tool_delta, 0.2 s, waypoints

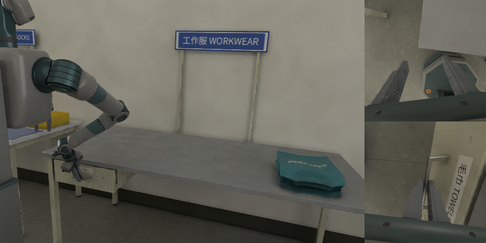R -581 685 1377, 12 92 38, 26 -40 88, 10. L -848 423 1499, 0 100 0, 100 0 -2, 68. Base. Camera 1375, 1 22 98, 100 -5 0

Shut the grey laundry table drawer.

R504506503499501499491 L500500500 B500500500
